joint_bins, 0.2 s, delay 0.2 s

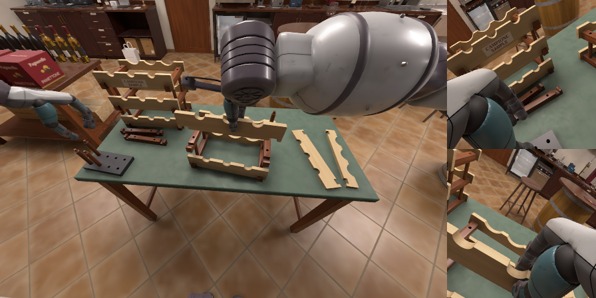R joints 119 34 -84 133 58 -102 101, 578 4 281, 4 2 -100, 99 -12 3, 8, tips 21 43 153, 29 71 155, 5 72 154. L joints 87 101 -62 118 96 -52 10, 550 523 242, -8 -11 -99, -98 17 6, 39, tips 21 -28 153, 30 -87 155, 6 -88 155. Torso joints 442. Base. Head 5 50. Camera 211 7 592, 64 5 -77, 8 -100 0

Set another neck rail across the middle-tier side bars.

122 128 121 128 119 131 131 0 128 128 128 128 128 128 128 128 128 125 130 116 121 133 145 102 84 128 128 128 128 128 128 128 128 128 127 128 128 128 128 128
